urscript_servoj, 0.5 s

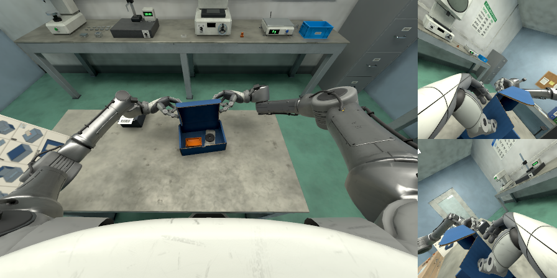R joints 68 37 -106 55 20 63 128, 657 -42 178, -64 71 -28, 73 68 4, 43, tips 14 21 134, 25 80 135, 7 80 135, -11 43 72. L joints 30 45 -27 89 122 -51 7, 625 145 178, -37 -88 -29, -92 40 -3, 43, tips 14 -21 134, 25 -80 136, 6 -80 135, -11 -43 71. Torso joints 790. Base. Head 0 56. Camera 127 1 676, 56 0 -83, 0 -100 0
servoj([1.1870, 0.6478, -1.8533, 0.9677, 0.3538, 1.1024, 2.2329]) # right
rq_move(149) # right
set_thumb([0.014, 0.021, 0.134]) # right
set_index([0.025, 0.080, 0.135]) # right
set_middle([0.007, 0.080, 0.135]) # right
set_ring([-0.011, 0.043, 0.072]) # right
servoj([0.5268, 0.7911, -0.4784, 1.5572, 2.1303, -0.8911, 0.1248]) # left
rq_move(150) # left
set_thumb([0.014, -0.021, 0.134]) # left
set_index([0.025, -0.080, 0.136]) # left
set_middle([0.006, -0.080, 0.135]) # left
set_ring([-0.011, -0.043, 0.071]) # left
set_torso([0.790])
set_base([0.000, 0.000, 0.0000])
set_head([0.0005, 0.9776])

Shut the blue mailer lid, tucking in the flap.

servoj([1.1475, 0.7278, -1.7774, 1.1261, 0.3199, 0.9937, 2.0822]) # right
rq_move(153) # right
set_thumb([0.014, 0.022, 0.134]) # right
set_index([0.025, 0.079, 0.135]) # right
set_middle([0.007, 0.079, 0.135]) # right
set_ring([-0.011, 0.044, 0.071]) # right
servoj([0.4681, 0.7981, -0.4498, 1.6469, 2.0955, -0.8496, 0.0294]) # left
rq_move(152) # left
set_thumb([0.014, -0.022, 0.135]) # left
set_middle([0.007, -0.080, 0.135]) # left
set_ring([-0.011, -0.044, 0.071]) # left
